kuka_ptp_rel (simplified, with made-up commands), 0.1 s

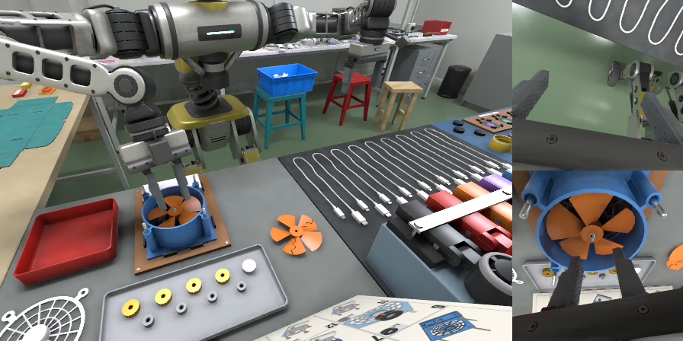R joints 108 66 -119 131 -114 64 63, 407 -234 893, 39 5 -92, -14 99 -1, 36. L joints 124 100 -107 132 -83 106 -146, 266 381 972, 0 0 -100, 0 -100 0, 110. Torso joints 369. Base. Camera 789 -259 1223, -70 38 -60, 47 88 0

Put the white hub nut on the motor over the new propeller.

R: PTP_REL {A1 -0.12, A2 -4.10, A3 1.46, A4 -6.31, A5 7.34, A6 -0.18, A7 -11.26}
L: PTP_REL {A1 0.05, A2 0.09, A3 0.07, A4 0.10, A5 0.03, A6 0.08, A7 0.03}
